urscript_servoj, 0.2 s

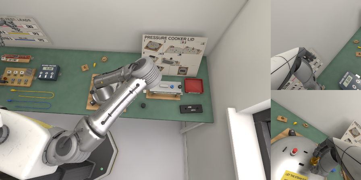R joints 94 48 -120 127 -151 62 -59, 488 -164 68, 0 -1 -100, 100 8 0, 32, tips 15 27 134, 25 75 135, 7 75 135, -11 43 71. L joints 12 80 12 134 73 -88 45, 505 436 359, 0 0 -100, -100 0 0, 104, tips 9 10 133, 25 -112 135, 7 -113 135, -11 -113 131. Torso joints 760. Base. Camera 149 -454 1084, 35 13 -93, 33 -95 -1
servoj([1.6468, 0.8375, -2.0974, 2.2251, -2.6404, 1.0802, -1.0236]) # right
rq_move(176) # right
set_thumb([0.015, 0.027, 0.134]) # right
set_index([0.025, 0.075, 0.135]) # right
set_middle([0.007, 0.075, 0.135]) # right
set_ring([-0.011, 0.043, 0.071]) # right
servoj([0.2059, 1.4039, 0.2174, 2.3437, 1.2743, -1.5292, 0.7796]) # left
rq_move(0) # left
set_thumb([0.009, 0.010, 0.133]) # left
set_index([0.025, -0.112, 0.135]) # left
set_middle([0.007, -0.113, 0.135]) # left
set_ring([-0.011, -0.113, 0.131]) # left
set_torso([0.760])
set_base([0.000, 0.000, 0.0000])

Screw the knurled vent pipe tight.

servoj([1.6526, 0.8566, -2.1218, 2.2224, -2.6915, 0.9998, -1.0757]) # right
set_index([0.025, 0.076, 0.135]) # right
servoj([0.2048, 1.4036, 0.2179, 2.3425, 1.2738, -1.5289, 0.7780]) # left
set_base([0.000, 0.000, -0.0001])
